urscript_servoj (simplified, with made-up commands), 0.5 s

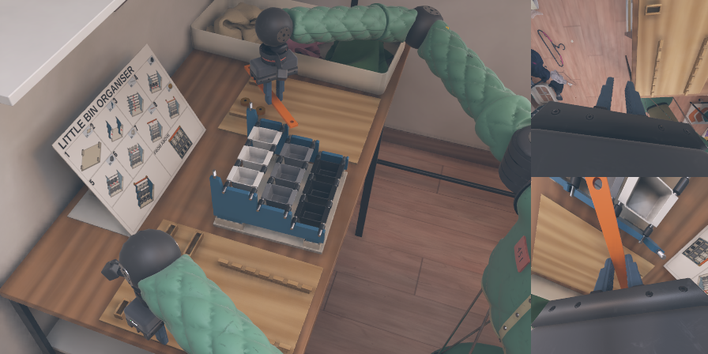R joints 91 78 -72 110 96 -107 98, 643 -544 187, -1 0 -100, 91 41 -1, 21. L joints 120 32 -112 89 -66 85 13, 842 134 226, 0 1 -100, -62 -79 -1, 22. Torso joints 490. Camera 679 604 1105, -1 -69 -73, -100 2 0
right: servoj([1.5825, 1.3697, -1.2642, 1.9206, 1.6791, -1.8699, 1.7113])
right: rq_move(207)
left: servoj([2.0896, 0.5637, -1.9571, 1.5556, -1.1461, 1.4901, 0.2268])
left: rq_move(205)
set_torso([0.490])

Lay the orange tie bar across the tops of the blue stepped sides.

right: servoj([1.6625, 1.1847, -1.2678, 1.8666, 1.7197, -1.9290, 2.2340])
right: rq_move(255)
left: servoj([2.0916, 0.5639, -1.9561, 1.5568, -1.1455, 1.4911, 0.2279])
set_torso([0.489])
